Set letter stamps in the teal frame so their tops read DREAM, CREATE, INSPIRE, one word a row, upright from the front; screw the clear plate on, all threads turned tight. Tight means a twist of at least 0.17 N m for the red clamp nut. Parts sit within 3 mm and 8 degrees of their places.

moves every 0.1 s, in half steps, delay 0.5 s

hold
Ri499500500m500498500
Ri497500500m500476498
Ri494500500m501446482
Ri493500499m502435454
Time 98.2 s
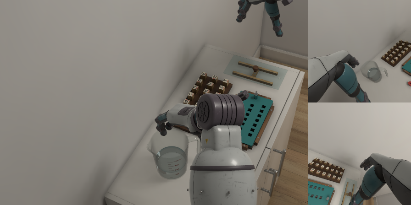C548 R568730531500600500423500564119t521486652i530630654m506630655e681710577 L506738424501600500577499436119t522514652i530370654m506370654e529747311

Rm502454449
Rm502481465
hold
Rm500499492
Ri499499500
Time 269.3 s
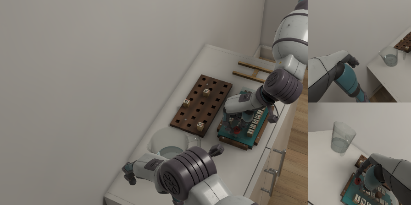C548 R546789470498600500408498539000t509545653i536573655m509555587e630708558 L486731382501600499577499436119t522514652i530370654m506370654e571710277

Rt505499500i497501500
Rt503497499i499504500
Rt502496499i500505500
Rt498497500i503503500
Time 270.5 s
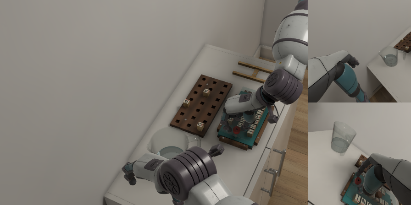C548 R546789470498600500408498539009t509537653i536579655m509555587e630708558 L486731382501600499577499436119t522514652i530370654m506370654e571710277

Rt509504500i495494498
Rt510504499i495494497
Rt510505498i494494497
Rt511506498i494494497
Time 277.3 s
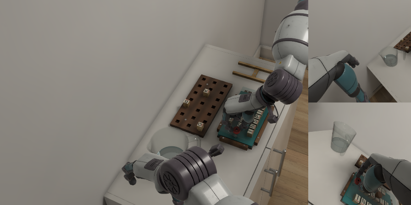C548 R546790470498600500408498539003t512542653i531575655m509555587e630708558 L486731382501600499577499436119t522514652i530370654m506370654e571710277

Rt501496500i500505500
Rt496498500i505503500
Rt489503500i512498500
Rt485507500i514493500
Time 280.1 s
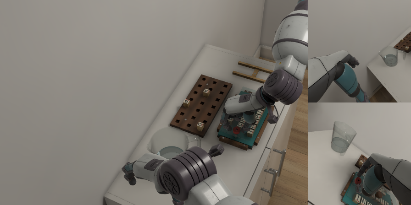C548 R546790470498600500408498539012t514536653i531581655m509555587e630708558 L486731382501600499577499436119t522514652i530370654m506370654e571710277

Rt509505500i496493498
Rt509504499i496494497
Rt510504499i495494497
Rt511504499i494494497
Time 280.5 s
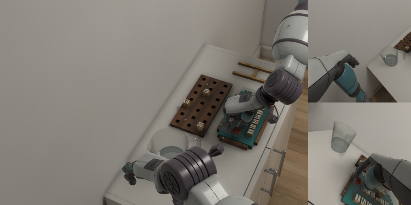C548 R546790470498600500408498539000t506547653i539571654m509555587e630708558 L486731382501600499577499436119t522514652i530370654m506370654e571710277

Rt512505498i494494497
Rt513507498i494494497
Rt512508497i494493497
Rt511509497i495492497
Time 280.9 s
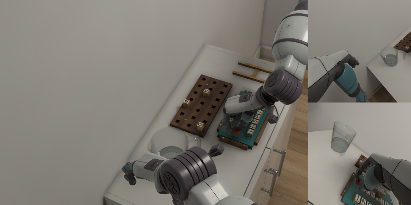C548 R546790470498600500408498539000t508545653i536572655m509555587e630708558 L486731382501600499577499436119t522514652i530370654m506370654e571710277

Rt509510497
Rt503498500i498503500
Rt502496500i500506500
Rt500496500i501505500
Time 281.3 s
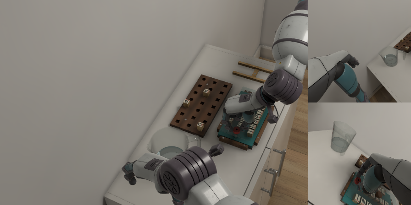C548 R546790471498600500408498539005t515540653i529576655m509555587e630708558 L486731382501600499577499436119t522514652i530370654m506370654e571710277

Rt495499500i507502500
Rt488504500i512497500
Rt485508500i514493500
Rt489509500i509492500
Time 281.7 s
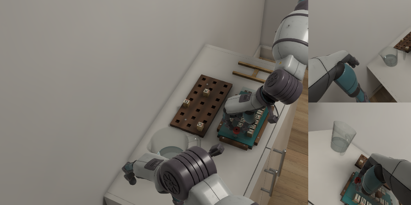C548 R546790471498600500408498539009t519537653i524578654m509555587e630708558 L486731382501600499577499436119t522514652i530370654m506370654e571710277

Rt498509499i503492499
Rt506510499i497490498
Rt509510499i494489498
Rt509505500i494493498
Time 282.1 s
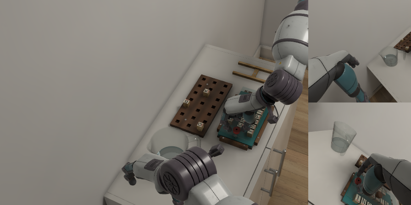C548 R546790470498600500408498539010t511537653i534579654m509555587e629708558 L486731382501600499577499436119t522514652i530370654m506370654e571710277

Rt509505500
Rt510504499i495494497
Rt511505499i495494497
Rt511505498i494494497
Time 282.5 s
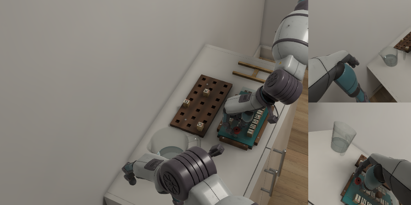C548 R546790470498600500408498539000t506547653i539571654m509555587e630708558 L486731382501600499577499436119t522514652i530370654m506370654e571710277

Rt512506498i494493497
Rt512507497i494492496
Rt511508497i495491497
Rt510510497i497491497
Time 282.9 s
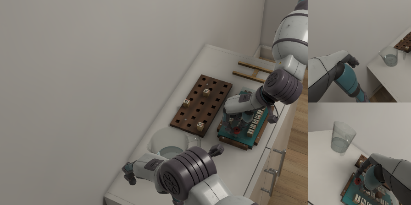C548 R546790470498600500408498539000t509545653i535573655m509555587e630708558 L486731382501600499577499436119t522514652i530370654m506370654e571710277

Rt504499500i498502500
Rt502497500i499505500
Rt501496500i500505500
Rt496498500i504503500
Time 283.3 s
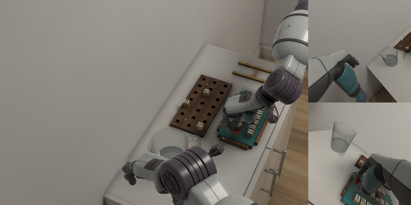C548 R546790470498600500408498539006t516540653i527576654m509555587e630708558 L486731382501600499577499436119t522514652i530370654m506370654e571710277

Rt490501500i511499500
Rt485506500i514494500
Rt487509500i512491500
Rt494509499i505492499
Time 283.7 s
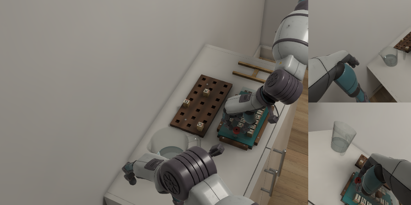C548 R546790470498600500408498539011t520536653i524580654m509555587e630708558 L486731382501600499577499436119t522514652i530370654m506370654e571710277

Rt503510499i498491498
Rt509511499i495490498
Rt510506500i495492498
hold
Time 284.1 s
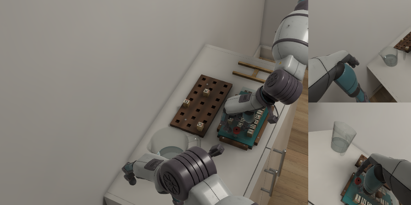C548 R546790470498600500408498539008t507538654i537578655m509555587e630708558 L486731382501600499577499436119t522514652i530370654m506370654e571710277

Rt509504499i495494497
R500502500t510505499i495494497
Rt511505498i494494497
Rt512506498i494494497
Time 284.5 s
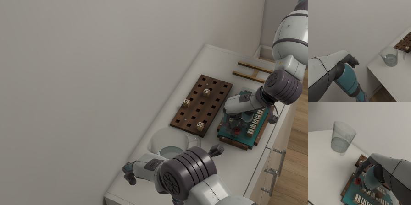C548 R546790470498600500408498539000t507547653i538570654m509555587e630708558 L486731382501600499577499436119t522514652i530370654m506370654e571710277

Rt512507497i493494497
Rt512509497i494493497
Rt511510497
Rt505500500i497502500
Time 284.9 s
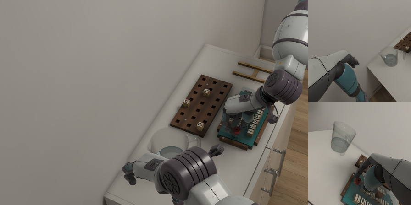C548 R546790470498600500408498539000t510544653i534573654m509555587e630708558 L486731382501600499577499436119t522514652i530370654m506370654e571710277

Rt503498500i499504500
Rt502496500i500506500
Rt500497500i502504500
Rt493500500i507501501
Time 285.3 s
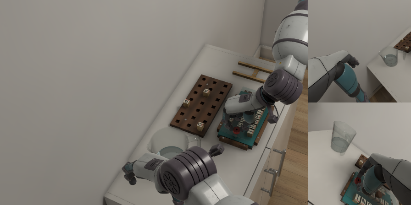C548 R546790471498600500408498539006t517539653i525576654m509555587e630708558 L486731382501600499577499436119t522514652i530370654m506370654e571710277

Rt487505499i513496500
Rt485509500i514492500
Rt491509500i509491500
Rt500509500i501491499
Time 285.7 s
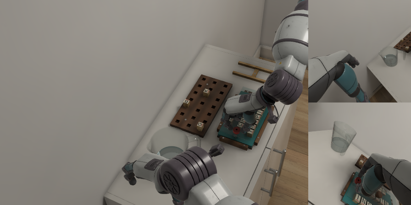C548 R546790470498600500408498539013t520535653i524581654m509555587e630708558 L486731382501600499577499436119t522514652i530370654m506370654e571710277

Rt507510499i495490498
Rt509510499i494490497
Rt509506500i495493498
Rt509505500
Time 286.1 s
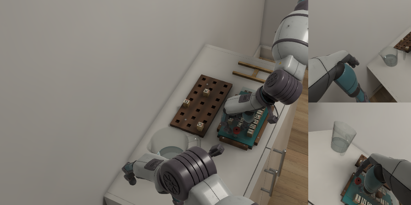C548 R546790470498600500408498539005t505540653i539576655m509555587e629708558 L486731382501600499577499436119t522514652i530370654m506370654e571710277

Rt510505499i495494497
Rt511505498i494494497
Rt512505498i494494497
Rt512506498i494493497
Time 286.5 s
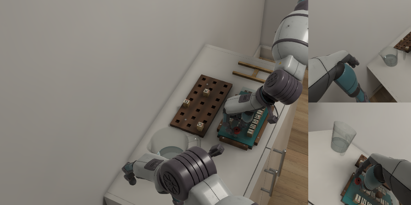C548 R546790470498600500408498539000t507546653i538571654m509555587e629708558 L486731382501600499577499436119t522514652i530370654m506370654e571710277

Rt512508498i494493497
Rt511509497i495492497
Rt510510497
Rt505498500i498502500
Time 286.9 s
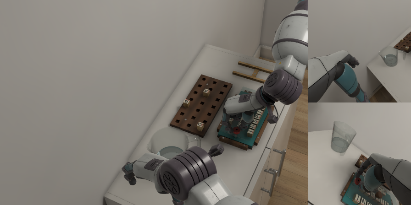C548 R546790470498600500408498539001t510543653i533574655m509555587e630708558 L486731382501600499577499436119t522514652i530370654m506370654e571710277

Rt503496500i499505500
Rt501496500i500505500
Rt496499500i506503500
Rt489503500i512498500
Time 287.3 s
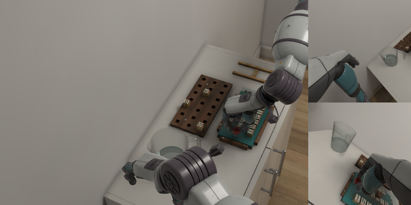C548 R546790470498600500408498539006t517539653i525576654m509555587e630708558 L486731382501600499577499436119t522514652i530370654m506370654e571710277

Rt485507500i514493500
Rt487509500i511492500
Rt496509499i504492499
Rt504510499i497491498
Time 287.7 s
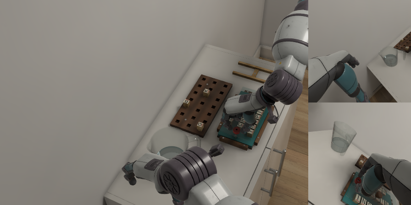C548 R546790470498600500408498539013t520535653i524581654m509555587e630708558 L486731382501600499577499436119t522514652i530370654m506370654e571710277

Rt509511498i494489497
Rt510505500i495493498
hold
Ri496494498
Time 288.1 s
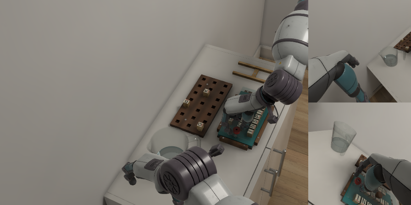C548 R546790470498600500408498539003t503542654i540574655m509555587e629708558 L486731382501600499577499436119t522514652i530370654m506370654e571710277

Rt508505499
Rt509505499i496493498
Ri495493497
Rt509506499i495493497
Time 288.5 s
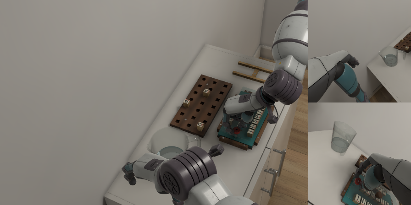C548 R546790470498600500408498539000t507546653i537571654m509555587e629708558 L486731382501600499577499436119t522514652i530370654m506370654e571710277

Rt509507498i496493497
Ri497493497
Rt501499499i500501499
Rt499497500i502503500
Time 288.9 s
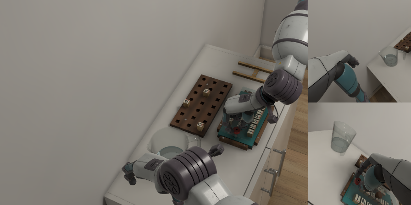C548 R546790470498600500408498539000t510544653i535573655m509555587e630708558 L486731382501600499577499436119t522514652i530370654m506370654e571710277

Rt498496500i503504500
Rt498498500i503502500
R500500500t496501500i505499500
Rt494504500i506496500
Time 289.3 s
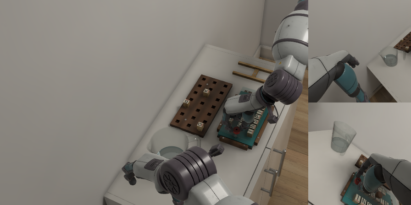C548 R546790470498600500408498539003t512541653i531575655m509555587e630708558 L486731382501600499577499436119t522514652i530370654m506370654e571710277

Rt494506500i505495500
Rt497506500i502495500
Rt503507500i497493499
Rt508509499i494490497
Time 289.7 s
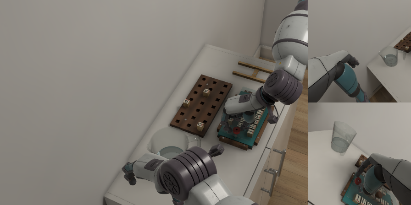C548 R546790470498600500408498539008t509538653i535578654m509555587e629708558 L486731382501600499577499436119t522514652i530370654m506370654e571710277

Rt509509499i494490497
Rt509505500i496493498
hold
hold
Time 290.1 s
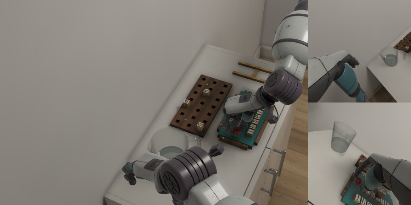C548 R546790470498600500408498539000t503544653i540572655m509555587e629708558 L486731382501600499577499436119t522514652i530370654m506370654e571710277

hold
hold
Ri497493497
hold
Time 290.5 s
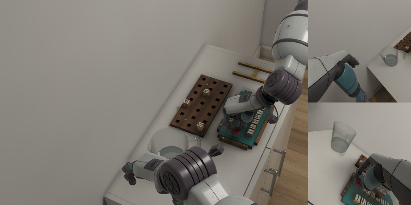C548 R546790470498600500408498539000t507547653i537571655m509555587e630708558 L486731382501600499577499436119t522514652i530370654m506370654e571710277

Rt508505499
hold
Rt504506499i498493498
Rt499501500i502498499
Rt496497500i504502500
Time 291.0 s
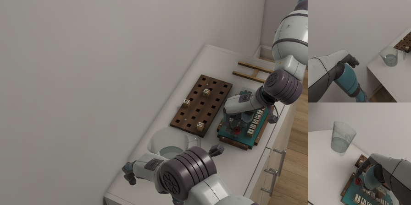C548 R546790470498600500408498539000t507546653i537572655m509555587e630708558 L486731382501600499577499436119t522514652i530370654m506370654e571710277

Rt498496500i502503500
Rt503493500i496506500
Rt510492500i489508500
Rt514492500i486507500
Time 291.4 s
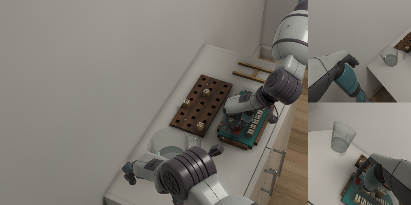C548 R546790470498600500408498539000t508546653i537572655m509555587e630708558 L486731382501600499577499436119t522514652i530370654m506370654e571710277

Rt499501500i501499500
Rt501500500i498500500m500499503
Rt506498500i496501500m499499506
Ri493503500
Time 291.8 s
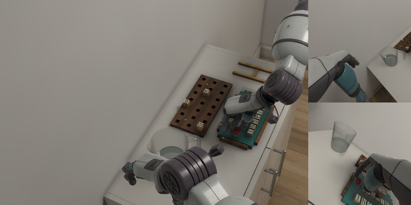C548 R546790470498600500408498539003t506542653i538575655m509555587e629708558 L486731382501600499577499436119t522514652i530370654m506370654e571710277

hold
Rt501506500i497498500m500500501
Rt500506500i498496500
Rt500501500i499496500
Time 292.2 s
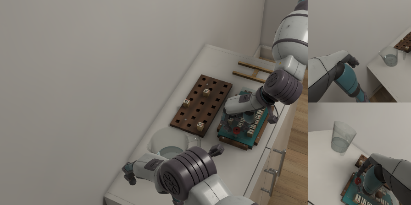C548 R546790470498600500408498539009t513537653i531580655m509555588e629708558 L486731382501600499577499436119t522514652i530370654m506370654e571710277

Ri500495500
Ri500498500
Rt500506499i500498499m500500499
Rt501508499i501498499m500500496
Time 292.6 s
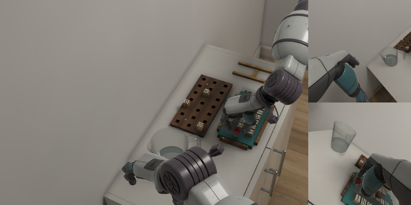C548 R546790470498600500408498539012t521535653i524582655m508554593e629708558 L486731382501600499577499436119t522514652i530370654m506370654e571710277

hold
Ri501497499m500500496
Rt501507498i500495499m500500496
Rt501508498i500494499m500500496
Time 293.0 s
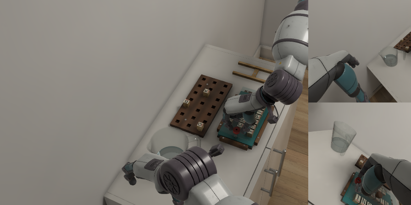C548 R546790470498600500408498539010t521535654i523578655m508554593e630708558 L486731382501600499577499436119t522514652i530370654m506370654e571710277

Rt501509498i501493499m500500496
Ri501493498m500500496
Rt501511497i501492497m500500496
Rm500500496
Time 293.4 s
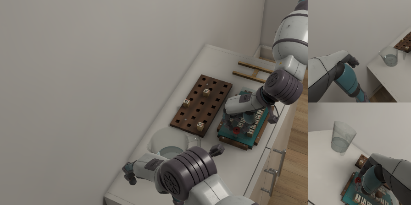C548 R546790470498600500408498539008t521538654i524578655m508554588e630708558 L486731382501600499577499436119t522514652i530370654m506370654e571710277

Ri501493498m500501497
hold
hold
hold
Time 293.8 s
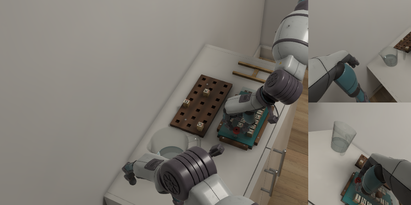C548 R546790470498600500408498539008t521538654i524577655m509555583e630708558 L486731382501600499577499436119t522514652i530370654m506370654e571710277

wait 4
Rt501506499i501495499m500500501
Rt500496500i500504500m500500503
Rt498496500i501505500m500500504
Rt493498500i507502500
Rt487503500i513497500m500500503
Rt485508500i515492500
Rt489509500i510491500m500500502
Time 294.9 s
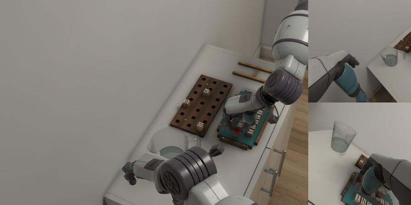C548 R546790470498600500408498539009t521538653i524578655m509555580e630708558 L486731382501600499577499436119t522514652i530370654m506370654e571710277

Rt497509499i502492499
Rt506510499i496491498m500500501
Rt509510499i493490497m500500501
Rt509505500i495493498m500500501
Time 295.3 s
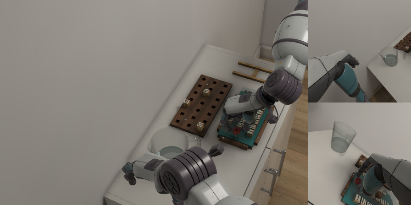C548 R546790470498600500408498539011t511536654i534579655m509555584e629708558 L486731382501600499577499436119t522514652i530370654m506370654e571710277

Rt509504500i496493498m500500501
Rt509504499i495494497
Rt510504499i494494497m500500501
Rt511504499i494494497
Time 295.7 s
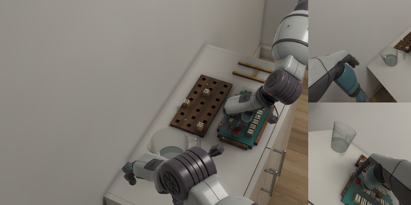C548 R546790470498600500408498539000t506547653i539571654m509555586e629708558 L486731382501600499577499436119t522514652i530370654m506370654e571710277

Rt511506498i494493497
Rt512507498i494493497
Rt511508497i494492497
Rt510509497
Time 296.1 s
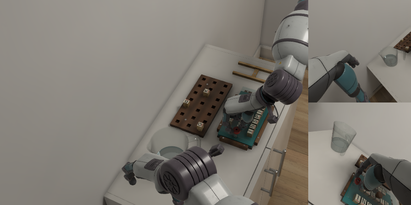C548 R546790470498600500408498539000t509545653i535573655m509555587e630708558 L486731382501600499577499436119t522514652i530370654m506370654e571710277

Rt505498500i498502500
Rt503496500i499505500
Rt502496500i500506500
Rt497498500i504503500
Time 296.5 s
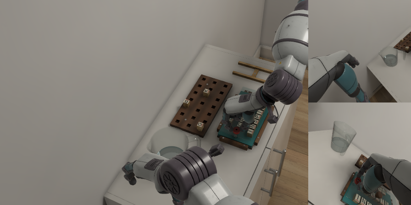C548 R546790470498600500408498539005t515540654i527576655m509555587e630708558 L486731382501600499577499436119t522514652i530370654m506370654e571710277

Rt490502500i511499500
Rt485506500i514494500
Rt486509500i512491500
Rt494509500i505491500
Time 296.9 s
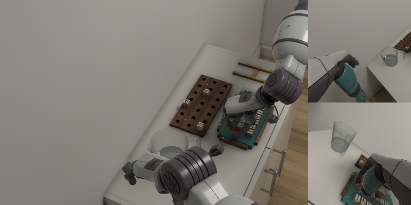C548 R546790470498600500408498539011t520536653i524580654m509555587e630708558 L486731382501600499577499436119t522514652i530370654m506370654e571710277

Rt503510499i498491498
Rt509511499i494490497
Rt510506500
Rt509504500i496494498
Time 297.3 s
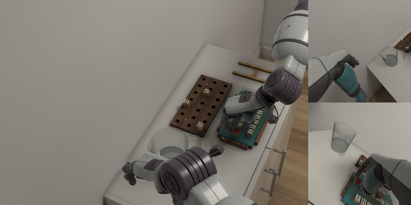C548 R546790470498600500408498539008t507538654i537578655m509555587e629708558 L486731382501600499577499436119t522514652i530370654m506370654e571710277

Ri496494498
Rt510504499i495494498
Rt511504498i494494497
Rt512505498i493494497
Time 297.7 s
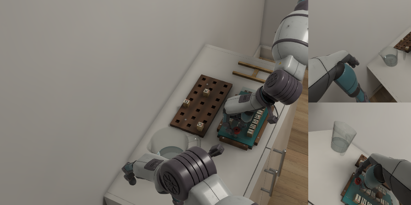C548 R546790470498600500408498539000t506547653i538570654m509555587e629708558 L486731382501600499577499436119t522514652i530370654m506370654e571710277

Rt513507498i494494497
Rt512508498i494493497
Rt511509497
Rt506498500i497502500
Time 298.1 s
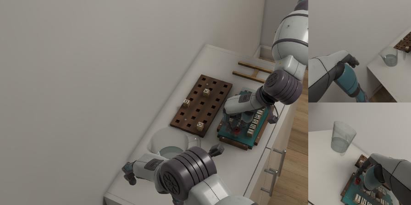C548 R546790470498600500408498539000t509544654i535572655m509555587e630708558 L486731382501600499577499436119t522514652i530370654m506370654e571710277

Rt504496500i499504500
Rt503495500i500506500
Rt500496500i502504500
Rt493500500i508501500
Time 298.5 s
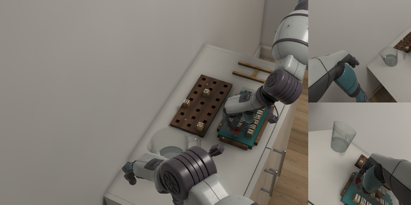C548 R546790471498600500408498539005t516540654i526576655m509555587e630708558 L486731382501600499577499436119t522514652i530370654m506370654e571710277

Rt487505500i513495500
Rt485509500i513492500
Rt490509500i508492500
Rt499509499i501492499
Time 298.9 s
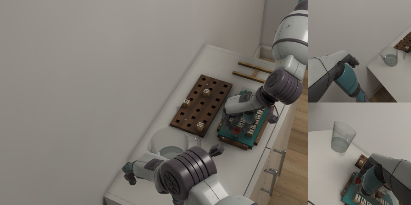C548 R546790470498600500408498539013t520535653i524581654m509555587e630708558 L486731382501600499577499436119t522514652i530370654m506370654e571710277

Rt507511499i496490498
Rt510510499i494489497
Rt509505500i495493498
Rt509504500
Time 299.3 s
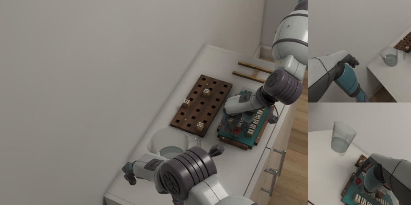C548 R546790470498600500408498539005t505540654i539576655m509555587e629708558 L486731382501600499577499436119t522514652i530370654m506370654e571710277

Rt510504499i495494497
Rt511504499i494494497
Rt512504498i494494496
Rt512505498i494493497
